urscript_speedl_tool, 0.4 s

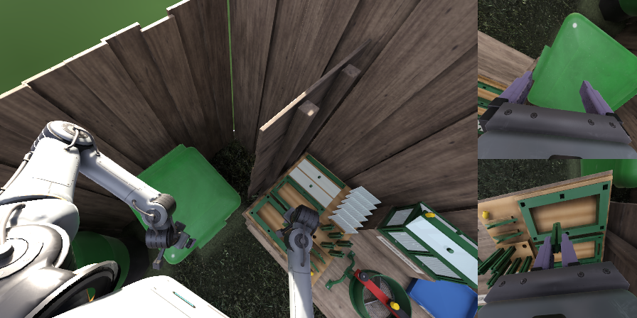R 223 843 61, 0 100 0, -68 0 73, 19. L -226 784 8, 0 100 0, -88 0 48, 94. Base. Camera 1019, 0 92 40, 100 0 0

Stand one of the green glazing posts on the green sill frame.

speedl(in_tool([0.103, 0.210, 0.005, 0.00, 0.00, 0.00]), a=5) # right
rq_move(255) # right
speedl(in_tool([0.000, 0.000, 0.000, 0.00, 0.00, 0.00]), a=5) # left
rq_move(0) # left
set_base([0.000, 0.000, 0.000])
